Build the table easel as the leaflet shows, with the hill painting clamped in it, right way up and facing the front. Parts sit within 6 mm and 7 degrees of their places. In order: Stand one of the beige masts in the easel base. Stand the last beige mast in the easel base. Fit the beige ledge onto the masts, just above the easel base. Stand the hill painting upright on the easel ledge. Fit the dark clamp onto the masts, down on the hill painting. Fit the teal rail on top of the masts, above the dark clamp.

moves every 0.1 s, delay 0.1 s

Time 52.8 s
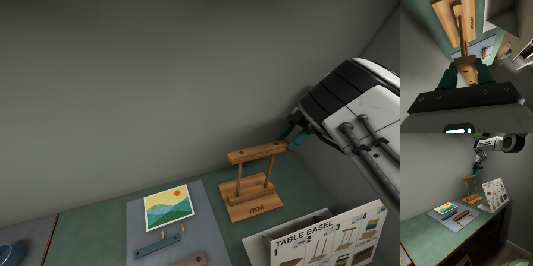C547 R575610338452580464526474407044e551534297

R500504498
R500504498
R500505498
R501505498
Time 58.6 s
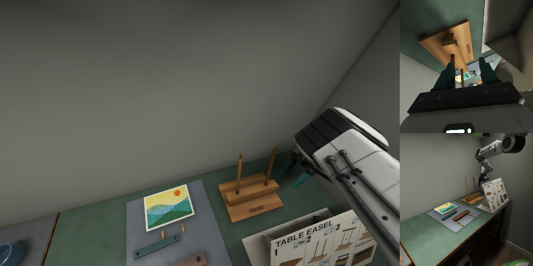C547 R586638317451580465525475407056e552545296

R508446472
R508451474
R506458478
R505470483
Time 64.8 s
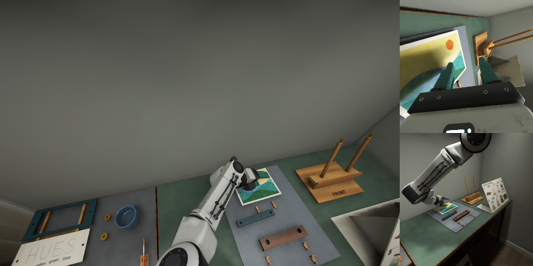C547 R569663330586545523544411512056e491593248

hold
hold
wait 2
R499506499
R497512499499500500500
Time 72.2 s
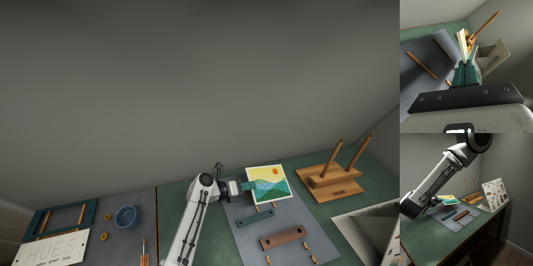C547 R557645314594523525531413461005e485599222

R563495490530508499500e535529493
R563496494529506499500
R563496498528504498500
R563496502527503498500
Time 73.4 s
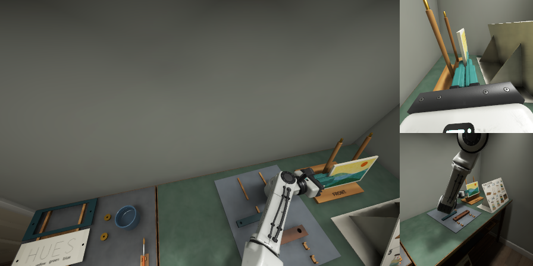C547 R632640324598499521520474406005e529614243

R519499521
R508500514
R502499506500500500500
hold
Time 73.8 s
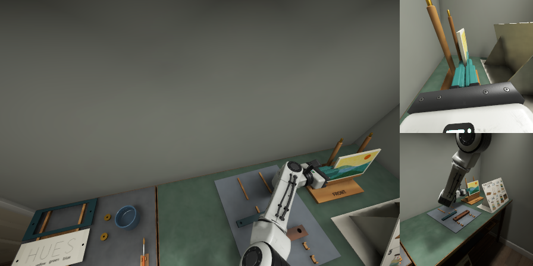C547 R637640330598500521521474406005e534611251

hold
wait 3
R500500501
R499501502
R499501504
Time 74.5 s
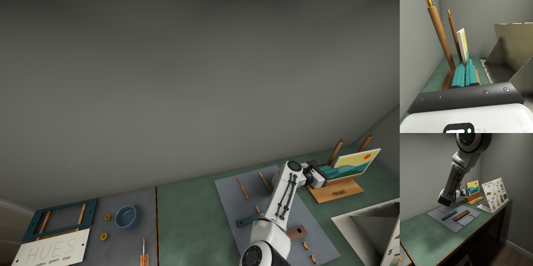C547 R637640330598500521521474406005e534611251

R499501505
R499501504
R498501504
R498502505
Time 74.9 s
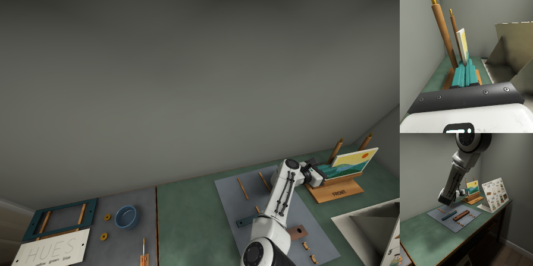C547 R636641332598500521520474406005e535610253

R499502505
R499502504
R498502504
R499503503
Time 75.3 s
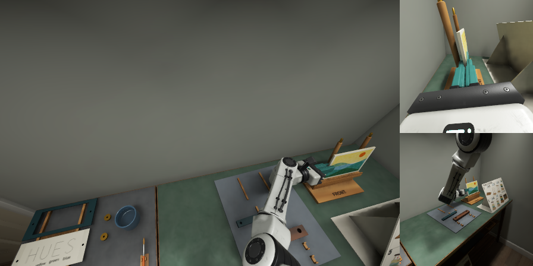C547 R636642334598500521521474406005e536609255

R500504502
R499504501
R499504500
R500505499
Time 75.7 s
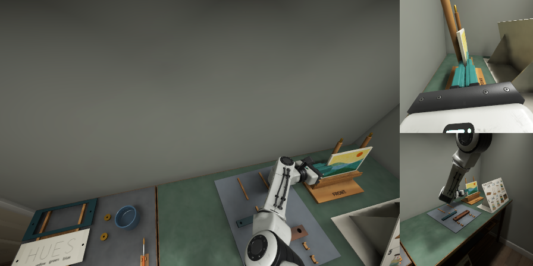C547 R635644335598500521521474406005e537608256

R501505499
R500504499
hold
R500500500
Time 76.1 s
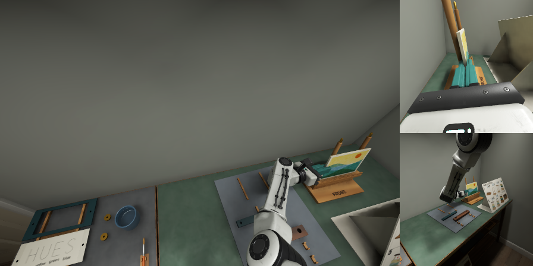C547 R635646335598499521521474406005e538608256

hold
hold
R500500499500500500519
hold
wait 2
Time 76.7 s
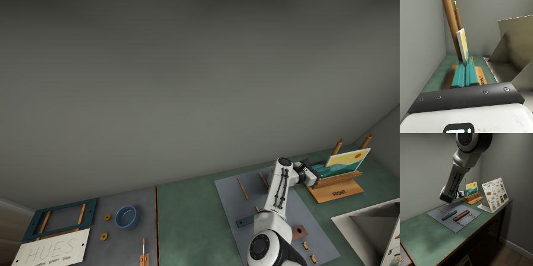C547 R635646335598500521521474406007e538608256

R500500500
hold
hold
hold
R490499498500500500519
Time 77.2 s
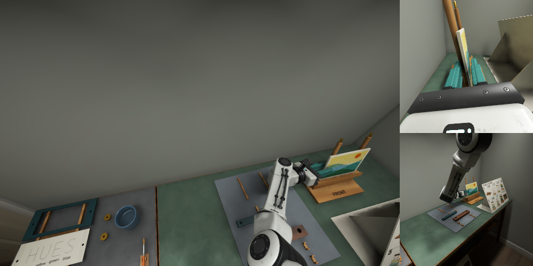C547 R635646335598500521521473406024e538608256

R480499496
R470500493497502502500
R465501491492504504500
R455503489486507509500e460493495
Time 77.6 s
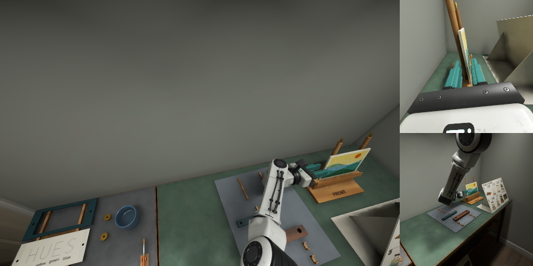C547 R626646333598502520519471406031e529610251

R447506486480509513500
R441508485476506515500
R440509483474500516500
R441509483474494515500
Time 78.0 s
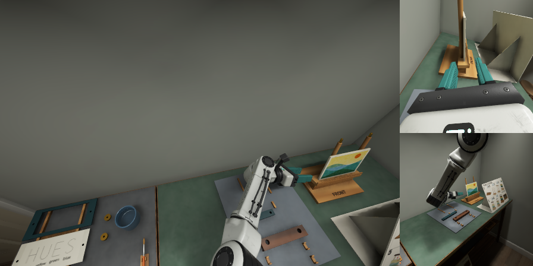C547 R603649327597524508520447417043e509604249

R443509482474488513500
R447508482474483510500
R452507481475480508500
R457507480476479505500
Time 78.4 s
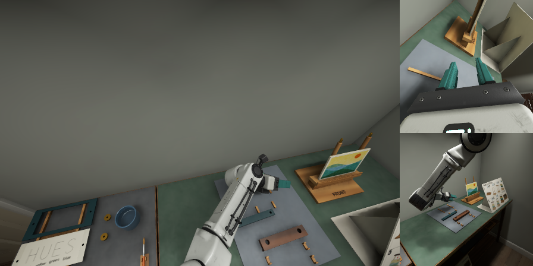C547 R580652319589544513544426449043e489597237

R461506480477477503500
R464505479478476502500e472485467
R468504477478476501500e477487465
R472504475478476499500
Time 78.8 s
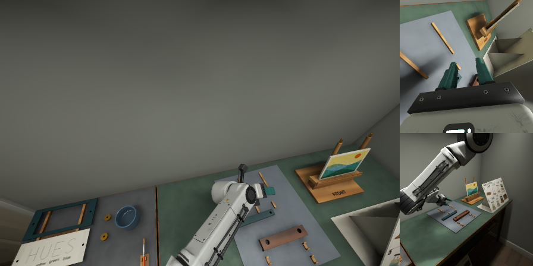C547 R563655310580554526558419493043e477591223

R475503473478476497500
R479503471477477496500
R482503470476478495500
R487504468475479495500
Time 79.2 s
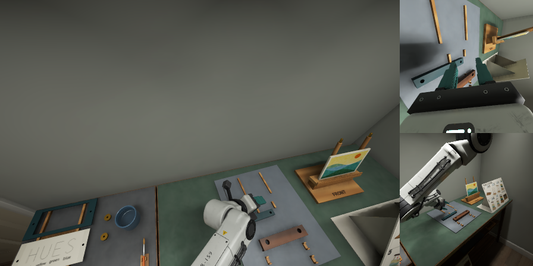C547 R553657298572561533548422539043e473589206

R491504467475480494500
R496504468474481493500
R500505469474482492500
R504507471474483490500
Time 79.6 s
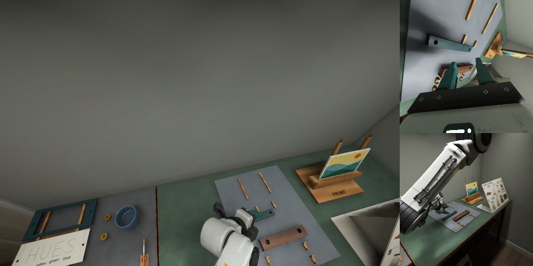C547 R550658284569566530524440576043e475591192

R507508474474483489500e509507483
R510509478474484488500e511509487
R512510482476484488500
R512512487478485489500
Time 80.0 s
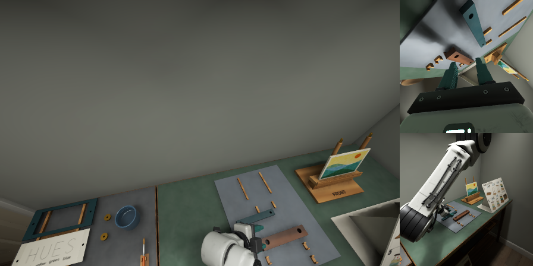C547 R553662274573564523495472596043e479594186

R511513493482487490500
R508512497487490492500
R506510499492493495500
R504505500496497498500
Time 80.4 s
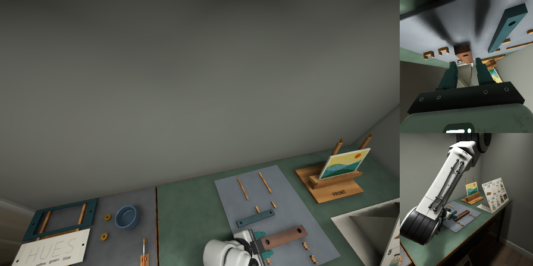C547 R557667271578559521475498597043e483598185

hold
R500500500
hold
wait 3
R503506501
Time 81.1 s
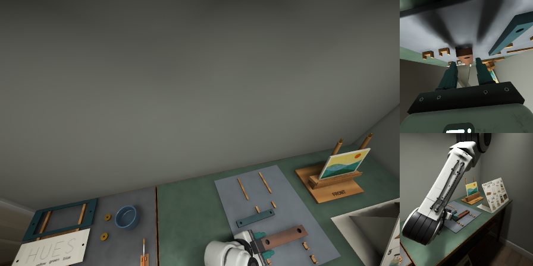C547 R558668271578559521474500597043e483598186

R506513503
R508514503
R506511501e508508503
R503506500
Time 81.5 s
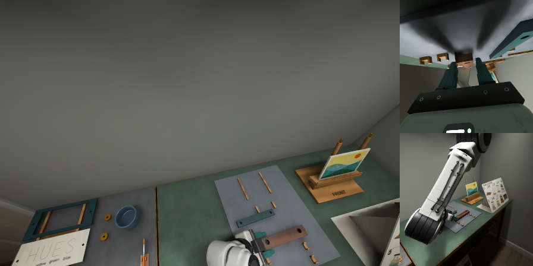C547 R560673272578559521474500597043e486601188

hold
hold
R500500500
hold
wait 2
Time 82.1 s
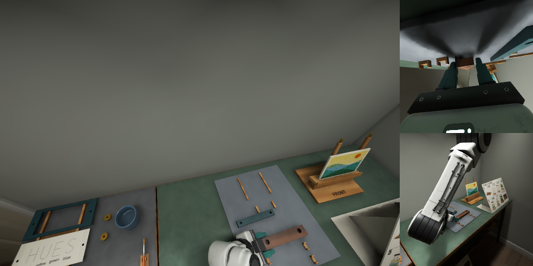C547 R561674272578559521474500597043e487601188

R500500500500500499460
R500500500500500499460
R500499500500500500460
hold
R500500500500500500463
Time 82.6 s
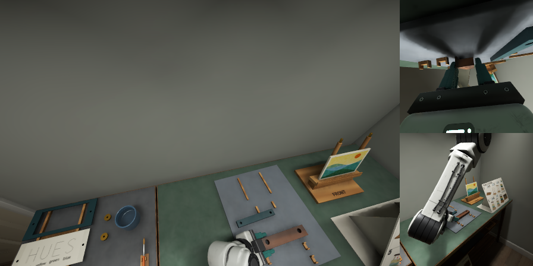C547 R561674272578559521474500597036e487601188

hold
hold
hold
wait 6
R500490500
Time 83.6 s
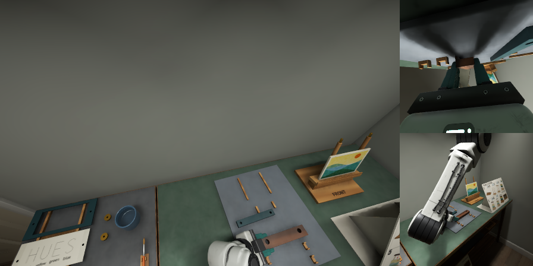C547 R561674272578558521474500597035e487601188

R500480500
R502476501498501500500
R506477502496503500500e495497506
R515476506493507501500
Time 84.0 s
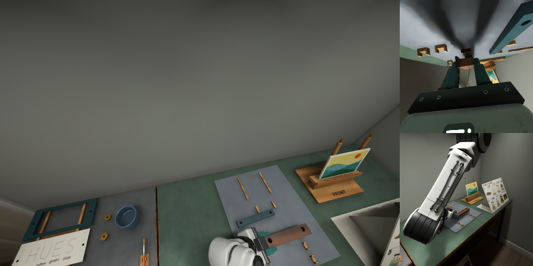C547 R561665273578560518476503597035e484599188

R524473511490511503500
R532471517489514505500
R536469521490515507500
R537468523491515508500
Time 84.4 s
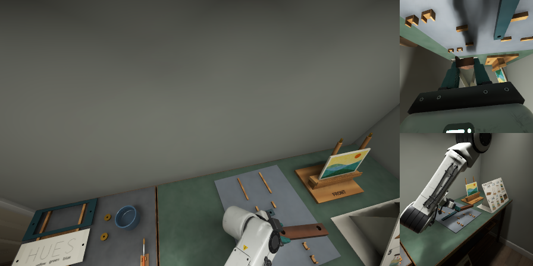C547 R574653279575566494494517598035e484600212

R537468525493513508500
R537468528495511507500
R537468531497508506500
R538467533499506504500
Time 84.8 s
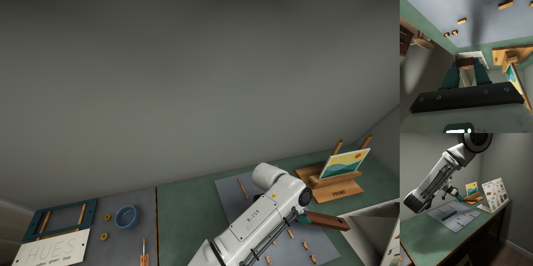C547 R589639291564573476508525596035e493597243

R538467535500504502500
R538468537501501500500
R537469538502498499500
R536469540503495497500
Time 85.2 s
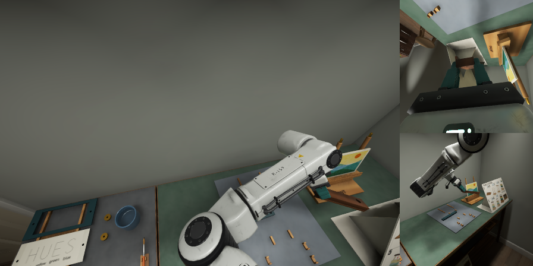C547 R605626307561575474510525596035e505588265

R536469543503493494500
R536470545503490492500
R535471546504487490500
R534472548504485489500
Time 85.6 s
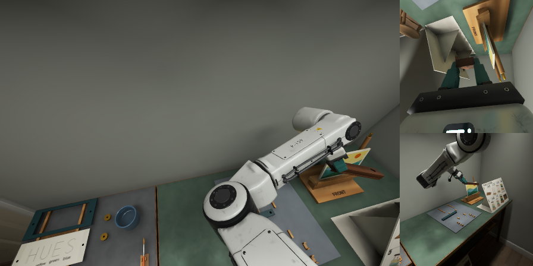C547 R621613326571569486499520598035e516583276

R532473550503484487500
R528477548501485488500
R522483542499487491500
R515493530496491495500
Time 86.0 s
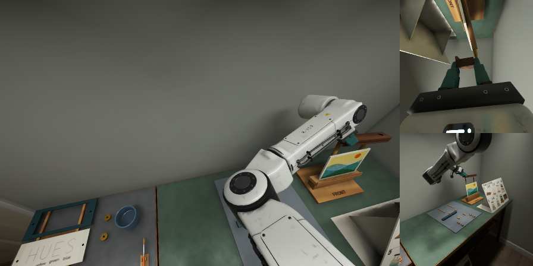C547 R634603345582557502482522596035e527580281

R508501517495496499500
R503503508496499501500
hold
hold
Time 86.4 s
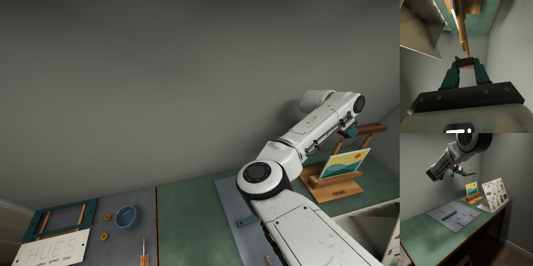C547 R636603350582557502479527594035e531577284

R499500500
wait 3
R499499499
R498500498500500499500
R498501497
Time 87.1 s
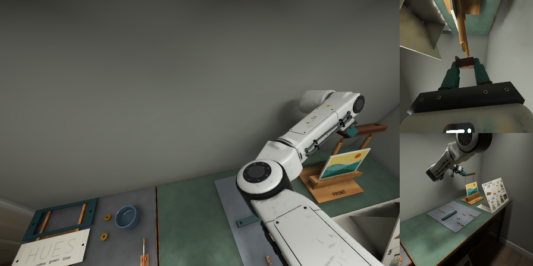C547 R636603349582557502479527594035e530577284

R499503497
R500504498
R500505498501500499500
R500505498
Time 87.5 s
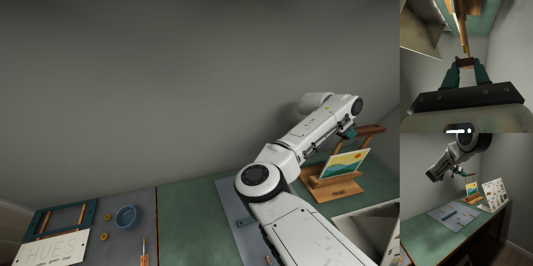C547 R635605349583556502479527594035e530579283

R500504498500500499500
R500504498500500499500
R500505498
R500504498500500498500
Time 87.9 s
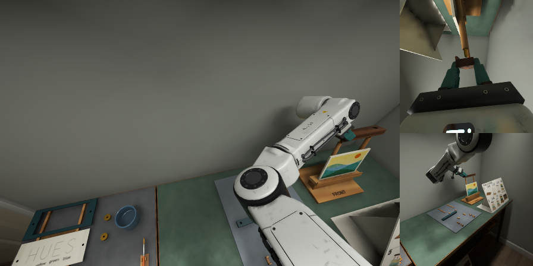C547 R635607348583555503480527594035e530581281

R500504499
R500504499501499498500
R500504498
R500505498500500499500
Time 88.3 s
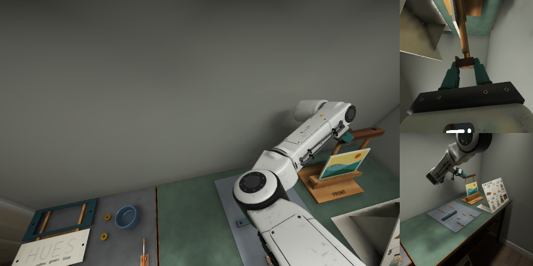C547 R635609347585553504479527594035e529583280

R500505499500500499500
R500504498
R500504498500500499500
R500504499
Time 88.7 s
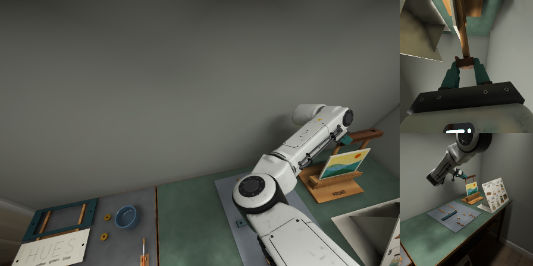C547 R635611346585552504480527594035e529584279

R500503499
R500502499
R501502499
R502502499
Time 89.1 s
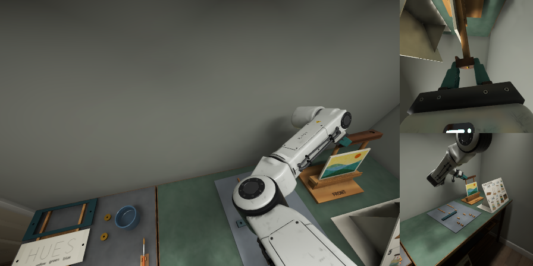C547 R635613346585552503480527594035e530585279

R502502499
R501503499500500501500
R501504499500500502500
R501504499500501503500
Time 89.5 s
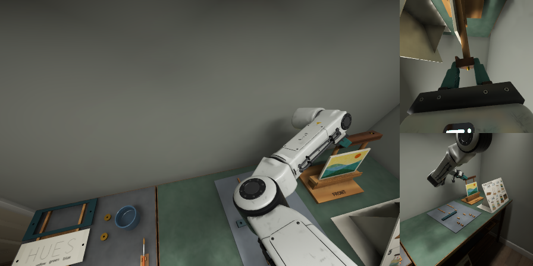C547 R636614346585553503480527594035e530585279

R501504499499501503500
R500503499
R500502499500500501500
hold
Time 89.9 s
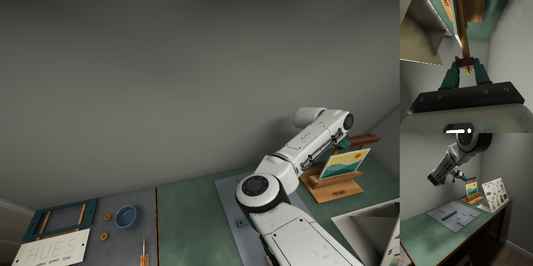C547 R636616346583556502479527594035e531584279

hold
hold
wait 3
R500506497500500498500
R500514495501499496500
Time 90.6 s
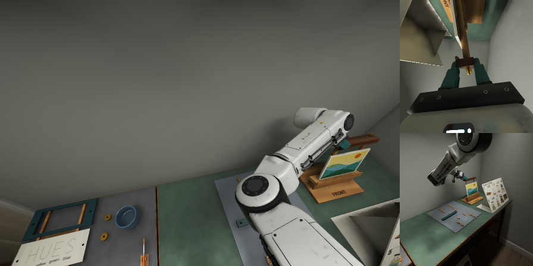C547 R636617345583555502480527594035e531585279

R500518494501499495500
R500516494501499496500
R500511496
R500507498
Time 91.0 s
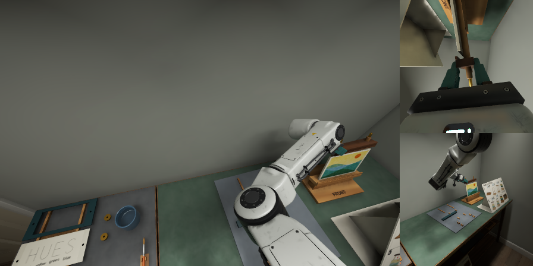C547 R636624343586551504480527594035e531590275

R500505498
R501505498
hold
hold
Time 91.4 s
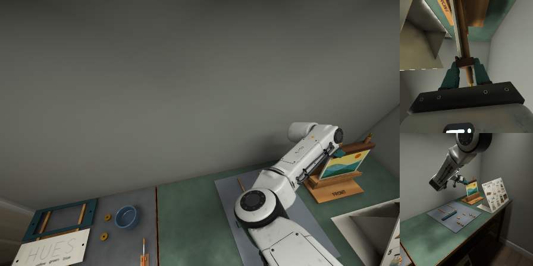C547 R637626342586551504480527594035e531591274

hold
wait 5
R500500500500500501500
hold
hold
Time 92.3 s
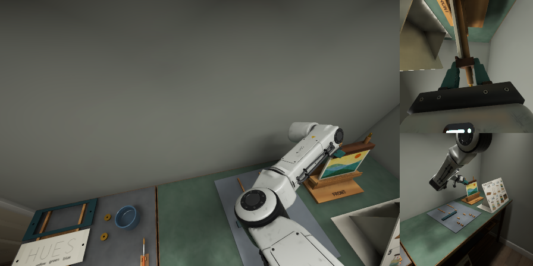C547 R637626343585552504479526594035e531591274

R500500499499500500500
hold
hold
R500499500500501501500
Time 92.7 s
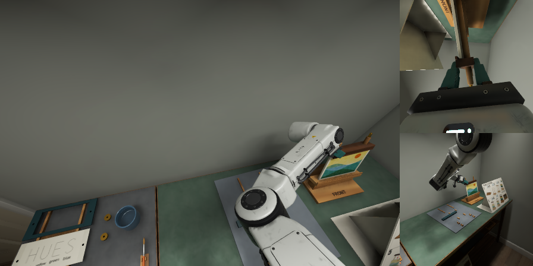C547 R637626342585552504479527594035e531591274

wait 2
R500500499
hold
R500500500500500501500
hold
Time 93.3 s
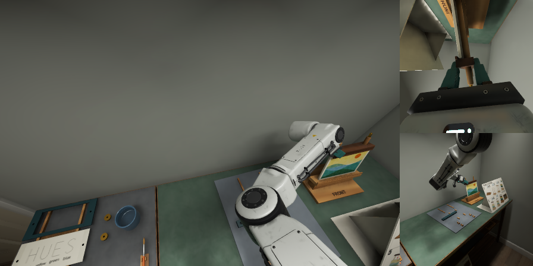C547 R637626342585553503480527594035e531590275

hold
hold
hold
R500499499500500501500
hold
